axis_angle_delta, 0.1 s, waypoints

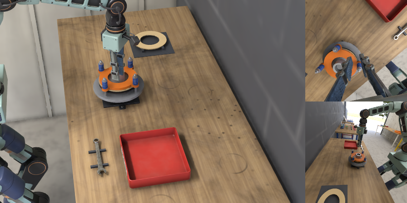R 518 -93 176, -1 3 -100, -54 -84 -2, 24. Base. Camera 363 -1563 1231, 14 76 -63, 98 -19 -1

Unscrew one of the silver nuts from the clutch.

position: 2.0 4.6 -0.1; rotation: -0.01 0.03 -1.00 24.0
base: 0.0 0.1 0.0
